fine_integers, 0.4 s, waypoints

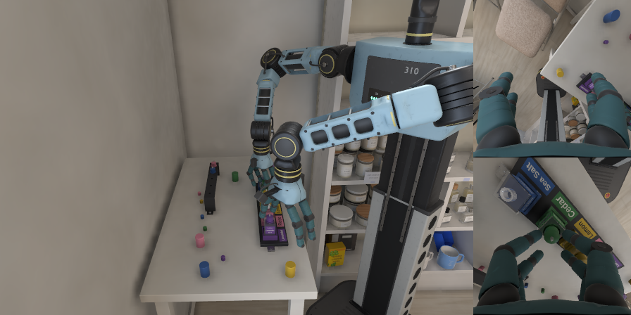R 288 -364 90, 0 1 -100, -14 99 1, 29, tips 19 -22 131, 19 23 131, -19 22 131, -19 -22 131. L 520 0 242, 0 0 -100, 0 -100 0, 112, tips 19 66 131, 19 -66 131, -19 -66 131, -19 66 131. Base. Camera 958 430 741, -51 -73 -46, -81 59 -4
28845,-36354,8980,2264,-31301,-123,2876,1878,-2227,13107,1857,2269,13122,-1857,2220,13089,-1857,-2250,13144,51978,3,24244,-31400,-1,36,11170,1857,6611,13104,1857,-6608,13104,-1857,-6608,13104,-1857,6614,13101,0,0,0

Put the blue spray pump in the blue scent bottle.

29279,-37888,12864,3847,-31173,-101,2868,1877,-2323,13109,1857,2283,13124,-1857,2246,13080,-1857,-2345,13149,51992,7,24246,-31411,-2,18,11170,1857,6611,13104,1857,-6608,13104,-1857,-6608,13104,-1857,6614,13101,31,22,4
